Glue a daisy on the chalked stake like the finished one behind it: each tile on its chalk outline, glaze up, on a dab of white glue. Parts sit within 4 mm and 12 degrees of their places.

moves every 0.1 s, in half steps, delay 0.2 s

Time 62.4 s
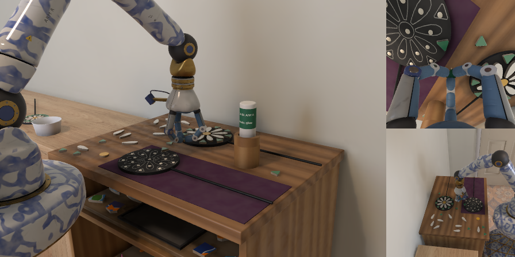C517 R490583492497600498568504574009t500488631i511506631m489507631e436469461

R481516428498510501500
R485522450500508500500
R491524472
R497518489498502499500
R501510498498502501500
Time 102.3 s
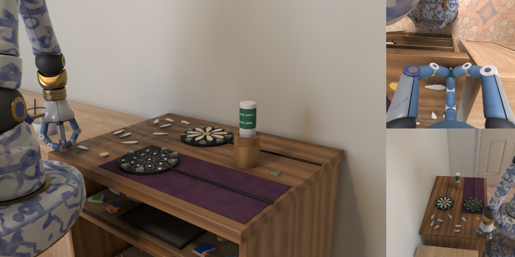C517 R406589507500600500459500591008t500487631i511506631m489506631e407461458

R578468489500470500500
R591482487500468500500
R594494486500468500500
R596500486498466499500
R596500486499466498500
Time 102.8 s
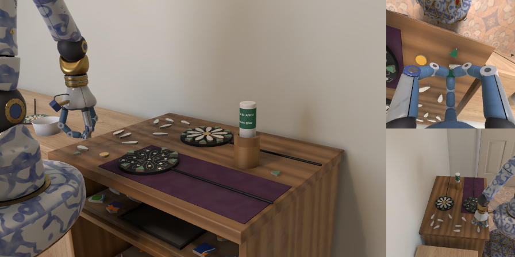C517 R426581504500600501436499577008t500487631i511506631m489506631e411459450

R596500486501466498500
R594500486501466498500
R594504486501468498500
R592508485501468498500
R577516487501472498500
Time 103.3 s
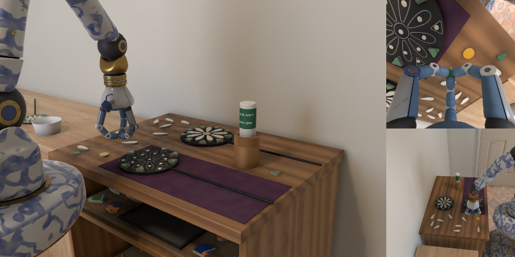C517 R453582500500600500415500553008t500487631i511506631m489506631e421461452

R555522491501478498500e532514520
R530522496501486498500
R511518499499492498500
hold
R499502502500500500500
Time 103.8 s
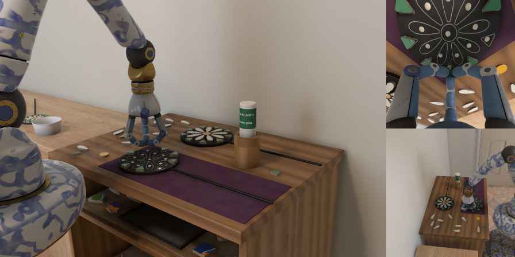C517 R466587498500600500407500536008t500487631i511506631m489506631e430465456

hold
hold
R498506499
R498514499500498500500
R500516500
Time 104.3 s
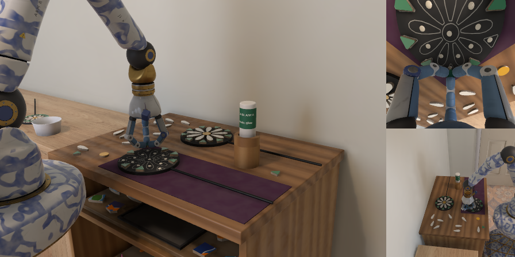C517 R466588498500600500407500536008t500487631i511506631m489506631e430465457

R500512500
R500506500
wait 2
Rt500502499i497498498m503498498
Rt500501500i499500500m501500500
Rt500499500i501500500m499500500
Rt500498500i501501500m499501500
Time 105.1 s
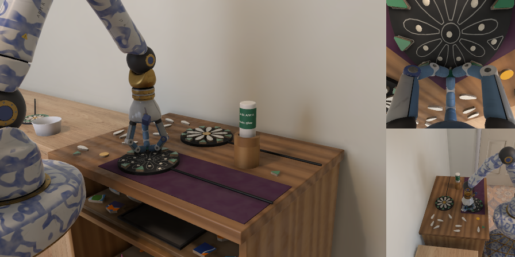C517 R466590499500600500406500535011t500486631i512507631m488507631e431466458

Rt500497500i502501500m498501500
Ri502501500m498501500
Rt500498500i502501500m498501500
Rt500498500i502502500m498501500
R500496500500502500500t500494501i506504501m496503500
R500488500500504500500t500493502i507505502m496502501
R490476499500512500500t500493502i507504502m496502501
R473466500500524500500t500498501i502501501
R449468502500538500500m498501501
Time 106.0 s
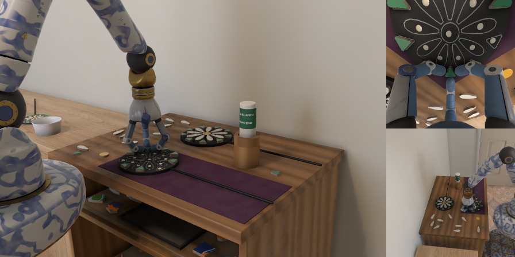C517 R466589498500600500407500538025t500479632i518511632m483510632e429465457

R430478503500550500500
R418488503500558500500
R414496502499560502500
R415500500499560502500
R414500502499562502500
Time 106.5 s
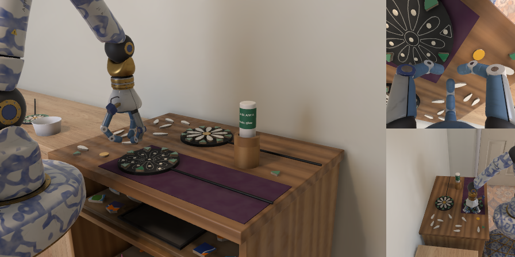C517 R449583499501600500432500573028t500478633i519511632m481511633e417460452

R414502502499562502500
R416508503499560502500
R427516502499556502500
R441526502500548500500
R462530501500534500500
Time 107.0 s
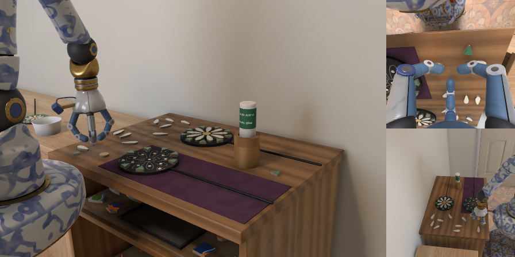C517 R425584500501600500483500599028t500478633i519511632m481511633e409458450

R481526501499520502500
R496516499499510502500
hold
hold
hold
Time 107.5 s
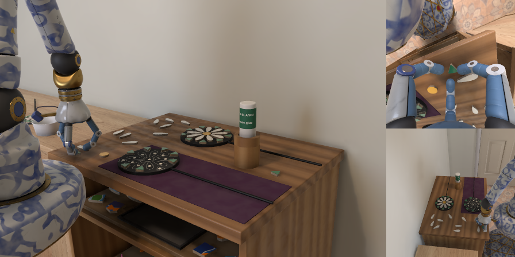C517 R418590500500600499507500600028t500478633i519511632m481511633e408460455

R495502503502490501500
R491506504502482501500
R495514503500488500500
R499518502
R499512502
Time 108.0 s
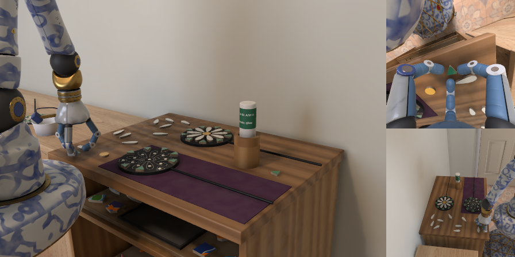C517 R417591500500600500499500600028t500478633i519511632m481511633e409460457

hold
Rt500505501i496498501m504498501
hold
hold
Rt500503500i496498500m504498500
